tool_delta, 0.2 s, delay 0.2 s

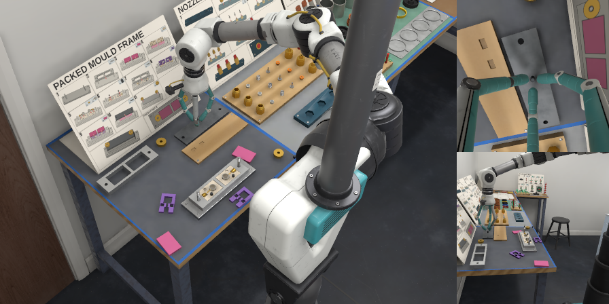R -89 1346 1223, 0 100 0, -3 0 100, 15, tips 0 -14 199, 12 7 199, -12 7 199. Base. Camera 2182, 0 78 63, 100 -1 0

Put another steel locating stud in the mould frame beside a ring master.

R500501514500500500500t500500500i501500499m500500500 B500500500
